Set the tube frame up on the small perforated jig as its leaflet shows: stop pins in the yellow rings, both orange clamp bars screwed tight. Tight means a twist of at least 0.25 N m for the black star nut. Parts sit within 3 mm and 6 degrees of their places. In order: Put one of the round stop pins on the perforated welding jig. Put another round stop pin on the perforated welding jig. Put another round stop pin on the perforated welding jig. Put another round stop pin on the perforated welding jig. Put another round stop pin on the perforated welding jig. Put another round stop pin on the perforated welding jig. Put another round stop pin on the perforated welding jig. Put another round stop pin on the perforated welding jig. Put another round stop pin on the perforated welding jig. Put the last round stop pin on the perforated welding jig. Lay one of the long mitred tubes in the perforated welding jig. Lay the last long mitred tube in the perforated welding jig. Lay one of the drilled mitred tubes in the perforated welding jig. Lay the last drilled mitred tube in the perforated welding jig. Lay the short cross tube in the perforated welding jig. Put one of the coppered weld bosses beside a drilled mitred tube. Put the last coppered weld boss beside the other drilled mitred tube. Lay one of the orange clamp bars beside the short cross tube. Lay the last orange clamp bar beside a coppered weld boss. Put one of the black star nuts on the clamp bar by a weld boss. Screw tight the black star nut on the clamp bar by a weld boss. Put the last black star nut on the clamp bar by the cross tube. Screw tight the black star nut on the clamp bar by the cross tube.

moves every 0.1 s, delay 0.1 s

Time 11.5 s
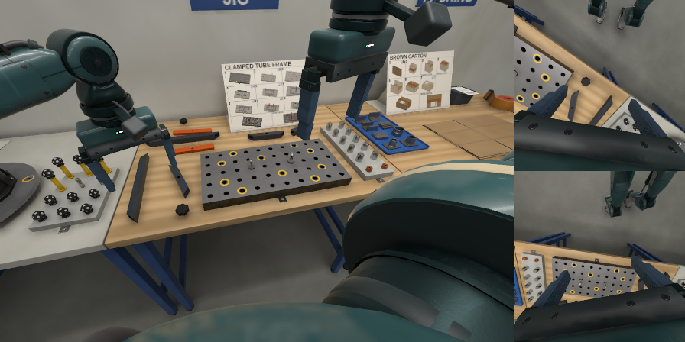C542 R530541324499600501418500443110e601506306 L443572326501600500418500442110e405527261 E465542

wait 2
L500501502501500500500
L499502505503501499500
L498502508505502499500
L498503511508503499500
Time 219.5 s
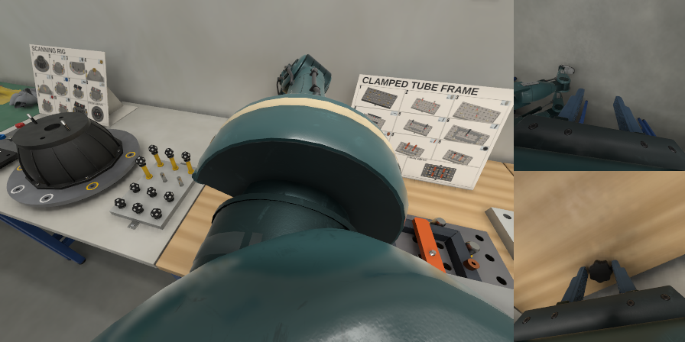C545 R530623433500600500416499554040e527543362 L400593155499600500401499515054e454539102 E425545

hold
hold
hold
R500492500
R499482500
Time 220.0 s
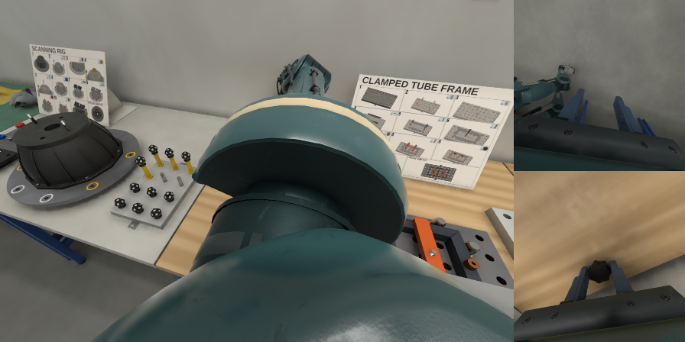C545 R530622433500600500416500553038e527544362 L400593155499600500401499515054e454539102 E425545

R498470499
R497462497500499500500e524487493 Le501500500
R494460490500495500500
R488463479500490500500
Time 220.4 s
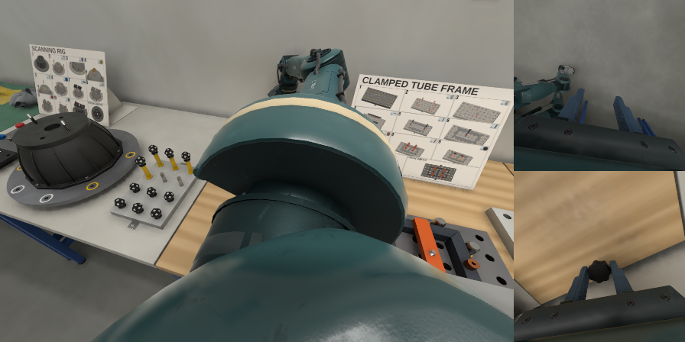C545 R529609432499600500415499553038e536540359 L400593155499600500401499515054e454540102 E425545

R481468468500486500500
R476481459500482500500
R471492453499479500500 L500500500
R469498448499476500500
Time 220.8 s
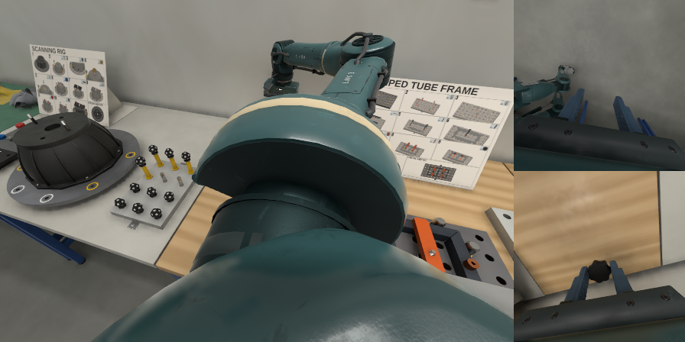C545 R521598418500600501405499532038e551532352 L400593155499600500401499515054e454540102 E425545

R468499447499473500500e518495486
R469500447498472500500e513497489
R468500447498470500500e509498492
R468500446498468500500e505497495
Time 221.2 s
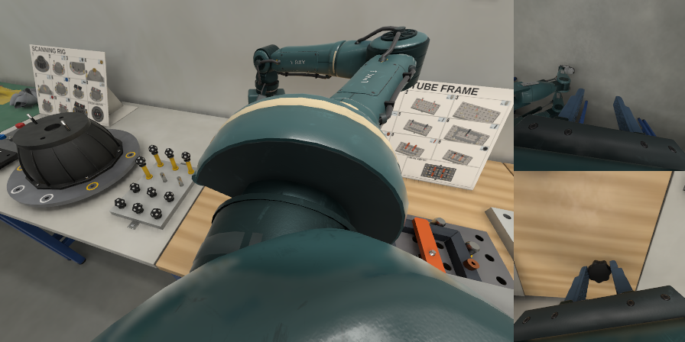C545 R509597399500600502400500499038e560529345 L400593155499600500401499515054e454540102 E425545

R468499447498467500500e501499499
R469499447498467500500e498502502
R468499447499466500500
R468499447499465500500
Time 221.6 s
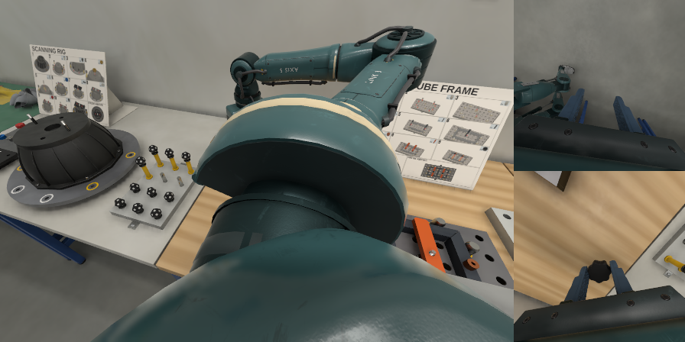C545 R493596374500600501415500448038e561529344 L400593155499600500401499515054e454539102 E425545

R469500447498465499500
R469499448498465499500
R469499448499466500500e475511519
R469499448499467500500
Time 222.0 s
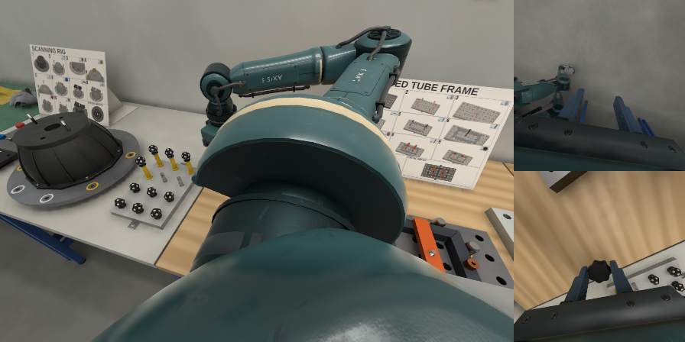C545 R480595353501600501451501413038e555530349 L400593155499600500401499515054e454539102 E425545

R469498449499467500500
R469498450499468500500
R469498450499469500500
R469498449500471500500
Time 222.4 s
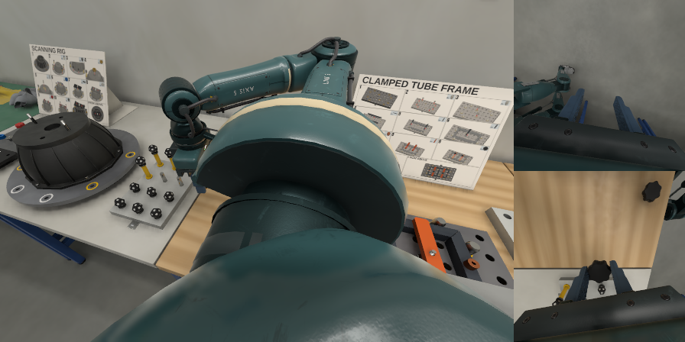C545 R468594333500600501492501400038e538535358 L400592155499600500401499515054e454539102 E425545

R469498449500473501500 L500500500
R469498450499474501500e427515503
R470497451499476500500e425510495
R472497455500480500500e430507489
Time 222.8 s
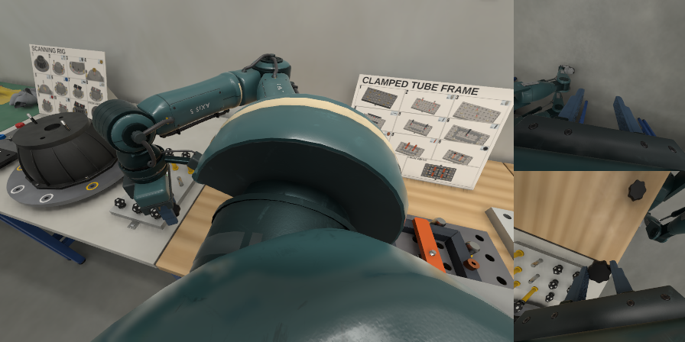C545 R452594309500600501537501407038e508544363 L400592155499600500401499515054e454540102 E425545

R475498460500484500500
R480498467499488501500
R484499474499492501500
R489500482500495500500
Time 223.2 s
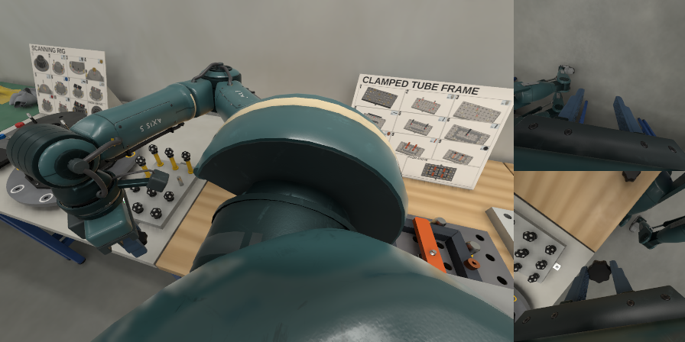C545 R442592293500600500557501418038e482546358 L400592155499600500401499515054e454539102 E425545

R493500488500497500500
hold
R499499499
hold
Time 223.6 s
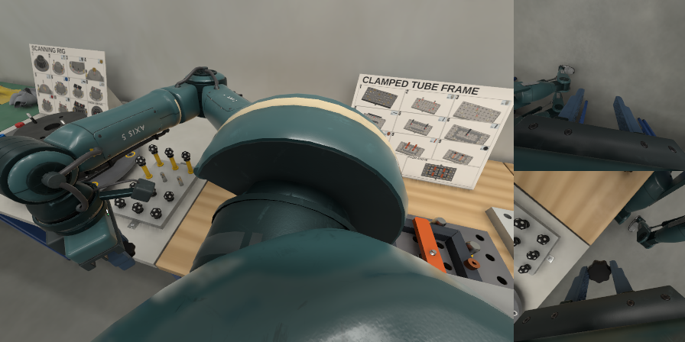C545 R440592289499600501560501420038e474547354 L400592155499600500401499515054e454539102 E425545

hold
B499500498
B496501491
B491503478
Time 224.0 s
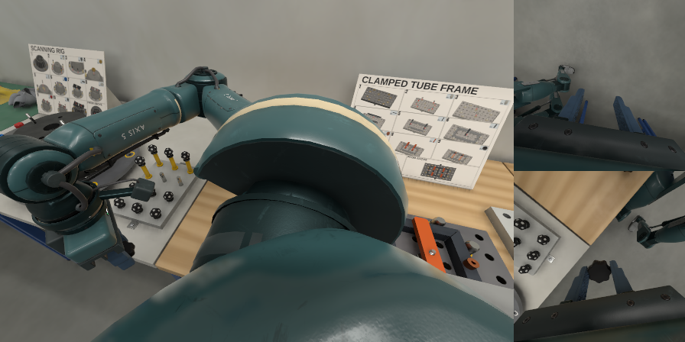C545 R440592289499600500560501420038e474547354 L400592155499600500401499515054e455539102 E425545

B485506463
B480508451
B475509441
B472510433
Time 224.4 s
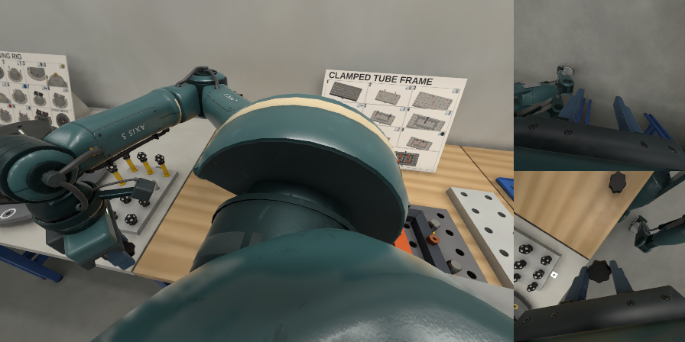C545 R440592289499600500560501420038e470547354 L400592155499600500401499515054e456539102 E425545

B470512428
B470513425
R500500499 B470512425
B471511428
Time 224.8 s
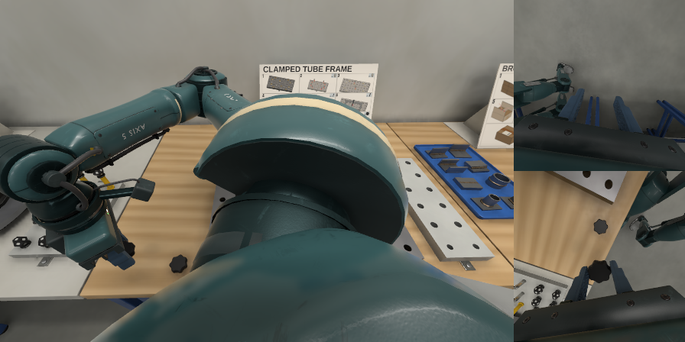C545 R440592289499600500560501420038e474547354 L400592155499600500401499515054e454539102 E425545

B473510435
B477509443
B482507455
B487505467
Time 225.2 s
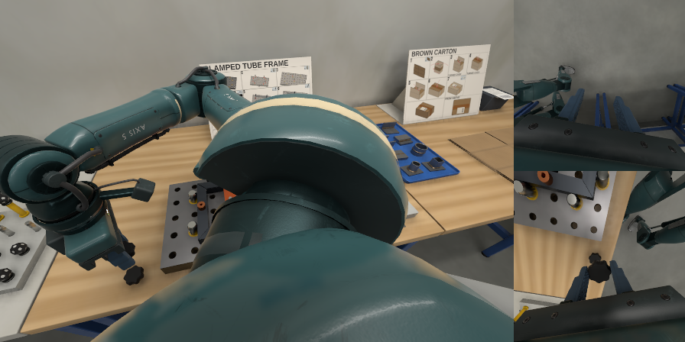C545 R440592289499600500560501420038e471547354 L400592155499600500401499515054e455540102 E425545

B492503480
B497500491
B499496490
B499490478
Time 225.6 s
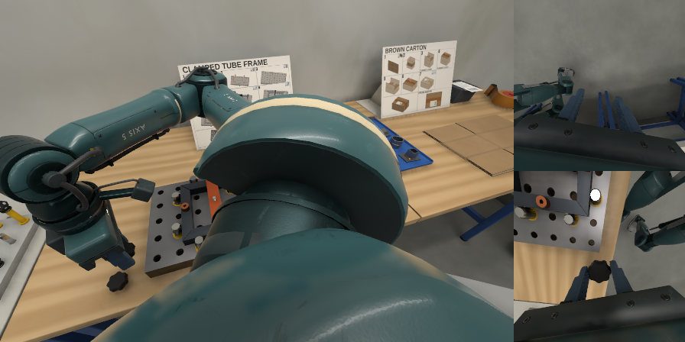C545 R440592289499600501560501420038e474547354 L400592155499600500401499515054e454539102 E425545

B497484462
B495478449
B493474439
B492471432
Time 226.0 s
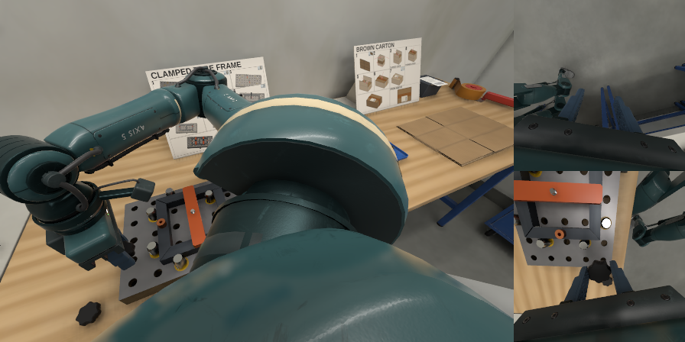C545 R440592289499600501560501420038e474547354 L400592155499600500401499515054e455539102 E425545

B492469428
B492468425
B492469426
B492471430
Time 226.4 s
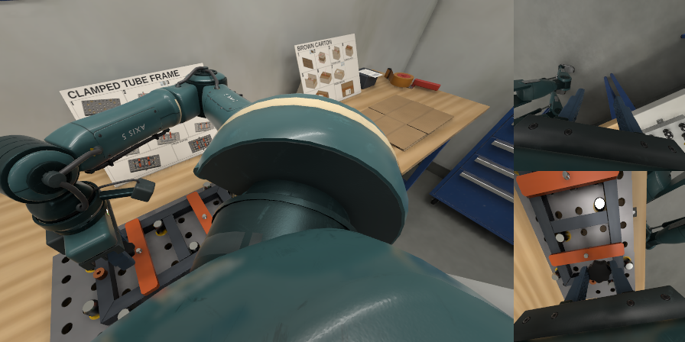C545 R440592289499600500560501420038e470547351 L400592155499600500401499515054e457539099 E425545

B493473436
B494477445
B496482456
B497487469
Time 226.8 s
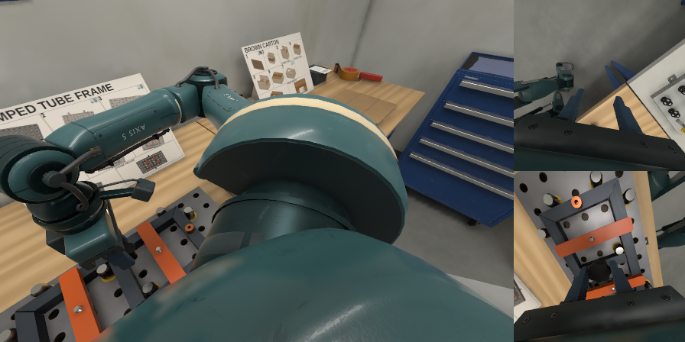C545 R440592288499600500560501420038e472547352 L400592154499600500401499515054e456539100 E425545

B499493484
hold
hold
hold
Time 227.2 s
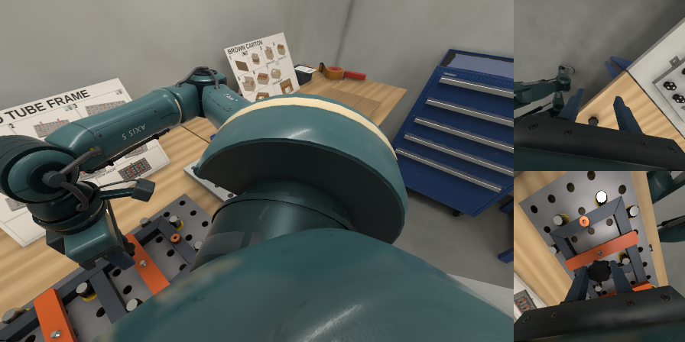C545 R440592289499600500560501420038e474547354 L400592155499600500401499515054e454539102 E425545

hold
hold
E507500
E528500
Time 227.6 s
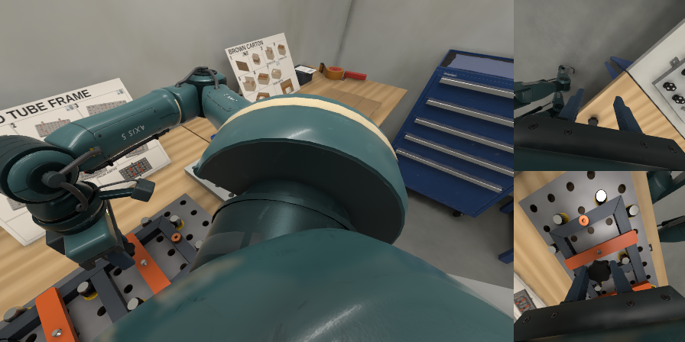C545 R440592289499600500560501420038e474547354 L400592155499600500401499515054e454539102 E425545

E560500
E594500
E622500
E640500
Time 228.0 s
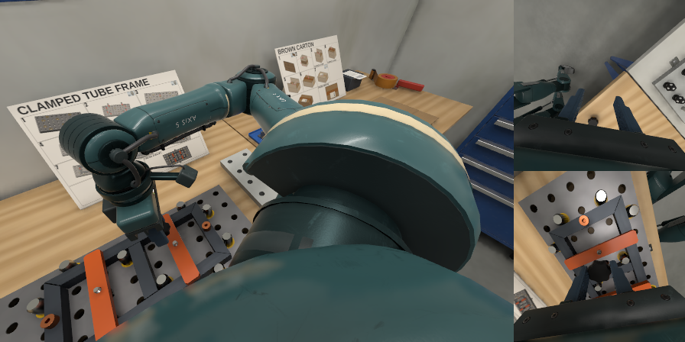C545 R457592302499600501537501407038e508547357 L384592184499600500408499540054e423539119 E440545

E646500
E638500
E618500
E587500
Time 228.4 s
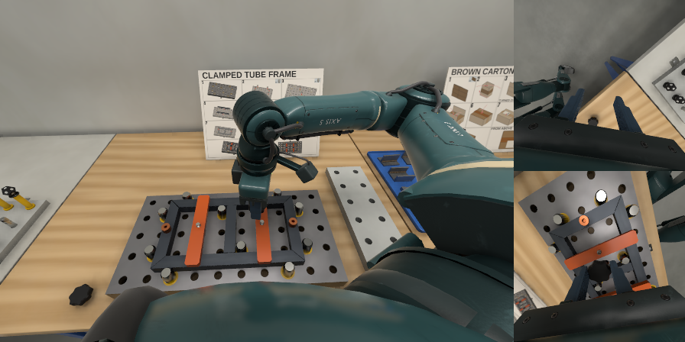C545 R507592314500600501477501403038e579547330 L379592258500600501447499585054e374539183 E475545

E552500
hold
hold
hold
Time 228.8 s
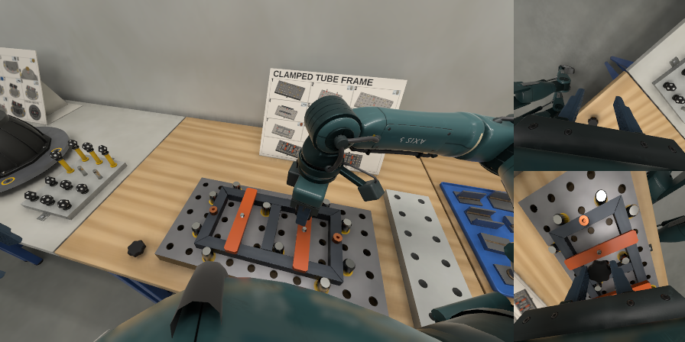C545 R527592310500600501455501411038e601547309 L389592286500600501469499595054e366539214 E488545

hold
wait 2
R502505499
R504511498500501500500
R506516497
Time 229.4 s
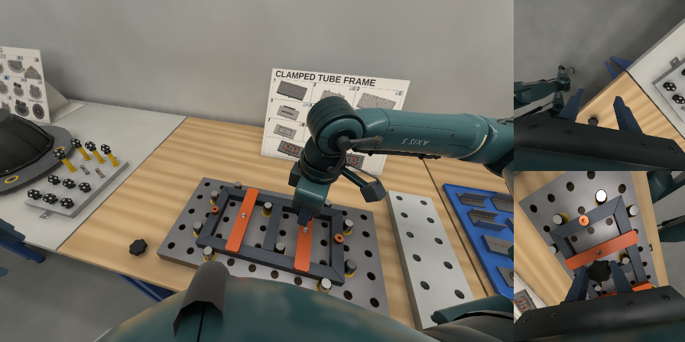C545 R527593310500600501454501411038e601547308 L389592287500600501469499595054e366539215 E489545

R506517497500502500500
R504514498
R502510499
R500506500
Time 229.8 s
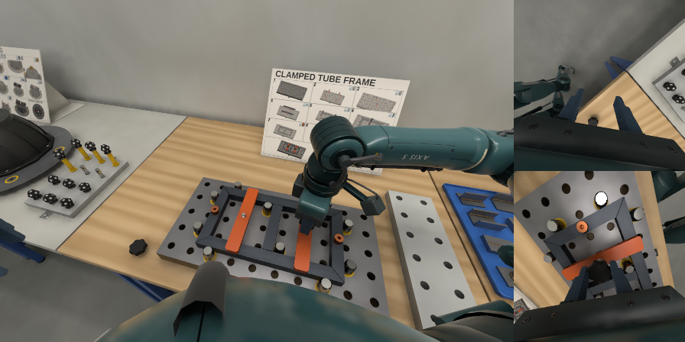C545 R529600309500600501452501412038e604550306 L389592287500600501469499595054e366539215 E489545

R500502500
hold
hold
hold
R500502499
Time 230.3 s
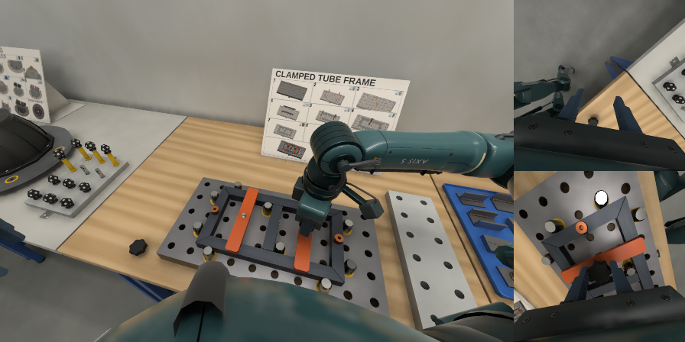C545 R530601309500600501452501412038e604551305 L389592287500600501469499595054e366539215 E489545

R500504499500499500500
R500505499
R500504499
R500503500
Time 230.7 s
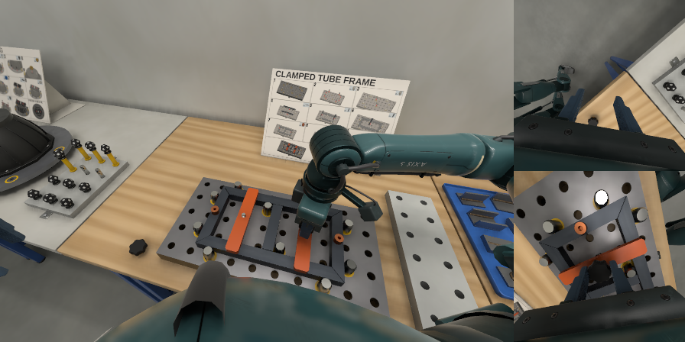C545 R530603309500600501453501412038e604552305 L389592287500600501469499595054e366539215 E489545

R500503500
hold
hold
R500502500500512500500
R500502500500525500500
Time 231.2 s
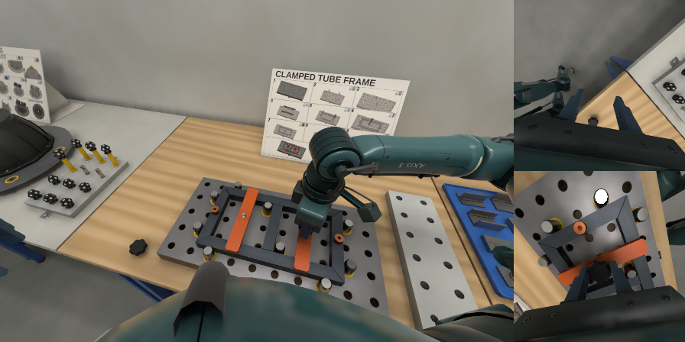C545 R529603309500600501453501412038e604552305 L389592287500600501469499595054e366539215 E489545

R500502500500540500500
R500502500500551500500
R500502500500556500500
R499502500500557500500
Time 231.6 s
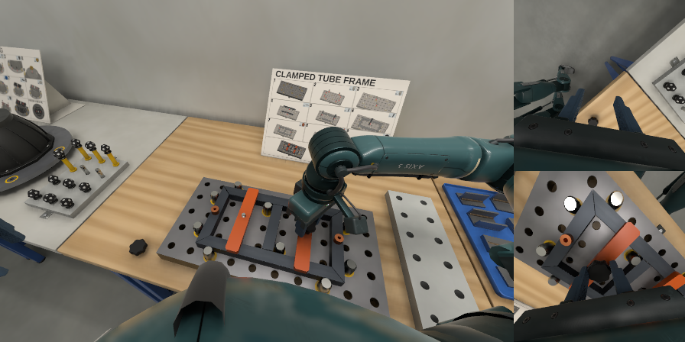C545 R529603309501600501415501448038e604553305 L389592287500600501469499595054e366539215 E489545

R499502500500557500500e501503500
R499502501500557501500
R499502501500558500500
R499502501500558500500
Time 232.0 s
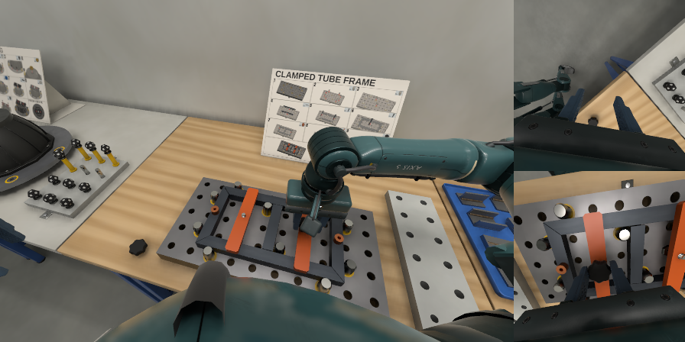C545 R529603309501600500404501527038e603555305 L389592287500600501469499595054e366539215 E489545

R500502501501558501500
R500502501501558500500
R500502502500558500500e500503499
R500502502501557501500
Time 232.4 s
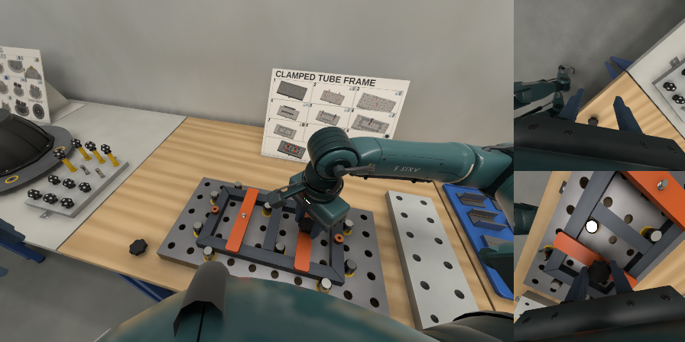C545 R529603309501600500456500590038e603557305 L389592287500600501469499595054e366539215 E489545

R500502502501558500500
R500502502501558500500
R501502502501558500500
R501502502501557500500
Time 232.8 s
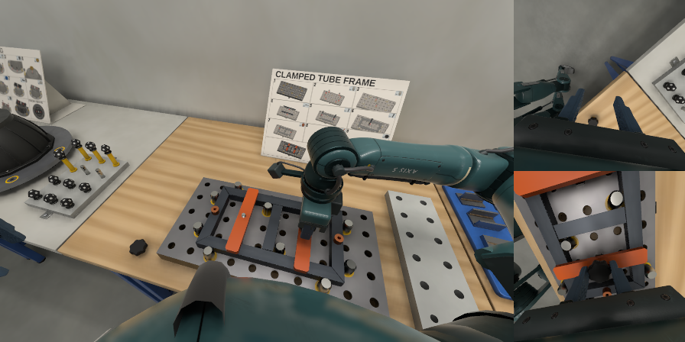C545 R529604309501600500537500593038e603559304 L389592287500600501469499595054e366539215 E489545

R501502501501557500500e500502499
R501502501501558500500
R501502501501558500500
R501502501500558500500
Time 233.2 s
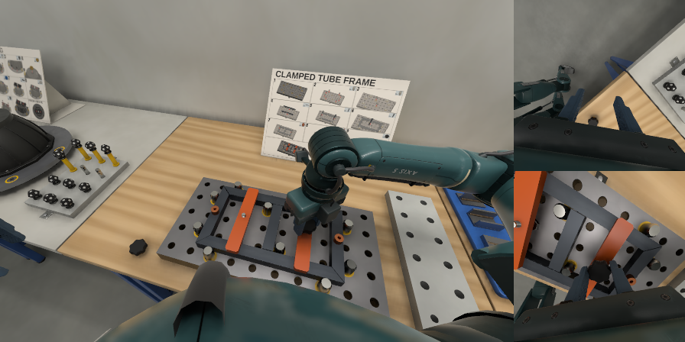C545 R529604309500600500589500545038e603560304 L389592287500600501469499595054e366539215 E489545

R501502501500557500500
R501502501500558500500
R501502500500558500500
R501502500500556500500
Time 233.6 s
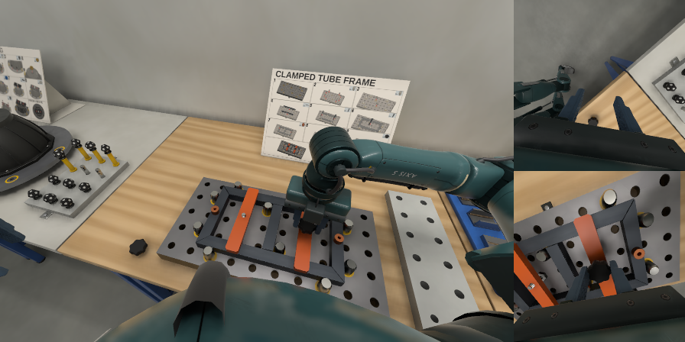C545 R530604309500600500589500454038e603563303 L389592287500600501469499595054e366539215 E489545

R501502500500545500500
R501502500500533500500
R501502501500519500500
hold
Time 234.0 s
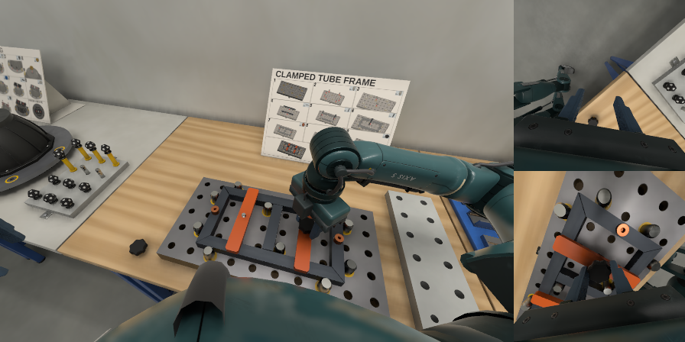C545 R530604309500600500542500409038e602566302 L389592287500600501469499595054e366539215 E489545

hold
hold
R501502501500500500510
R501502501500500500509
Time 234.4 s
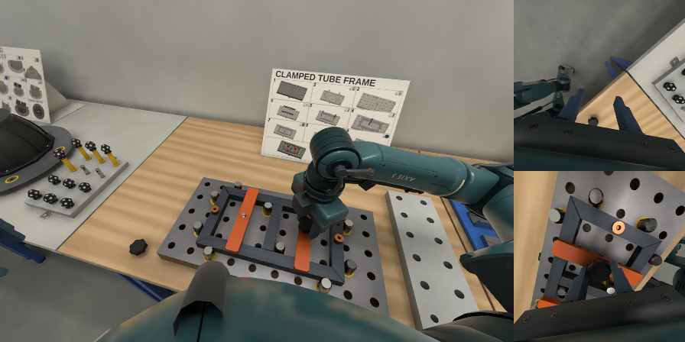C545 R530604309500600500536500407038e602566302 L389592287500600501469499595054e366539215 E489545

R500501500
hold
R499500500500494500500e500496502
R500500500500484500500
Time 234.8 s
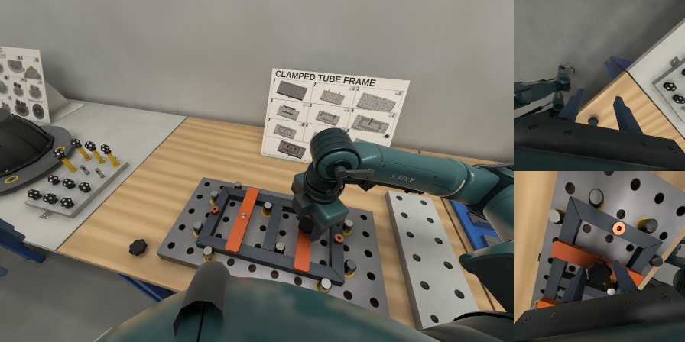C545 R530604309500600500536500407048e602566302 L389592287500600501469499595054e366539215 E489545

R500500500500470500500
R500500500500456500500
R500500500500448500500
R500500500500445500500
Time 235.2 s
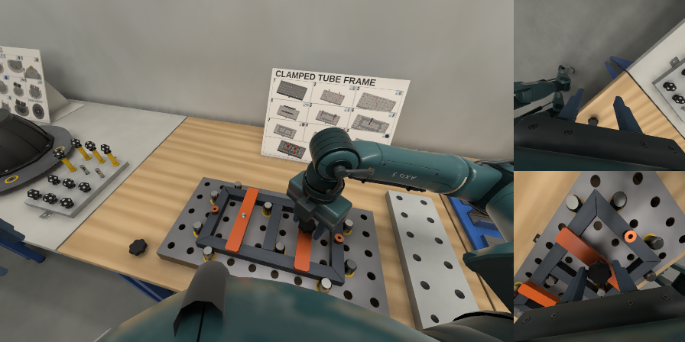C545 R530604309500600500571500429047e603564302 L389592287500600501469499595054e366539215 E489545

R500500500500445500500
R500500500500445500500
R500500500500445500500
R500500500501445500500
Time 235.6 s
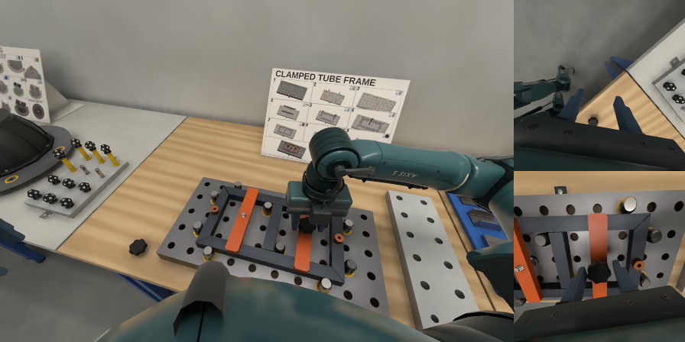C545 R530604309500600500600500503047e603562303 L389592287500600501469499595054e366539215 E489545

R500500500501445500500e500491502
R500500500500446500500
R500500500500445500500
R500500500500445500500
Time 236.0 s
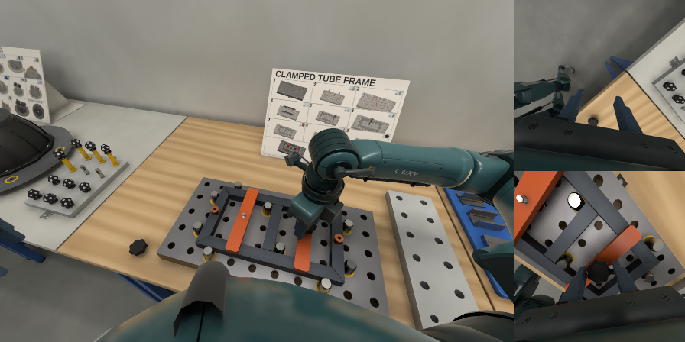C545 R530604309501600501567499574047e603559304 L389592287500600501469499595054e366539215 E489545

R500500500500445500500
R500500500500445500500
R500500500500446500500
R500500500500445499500
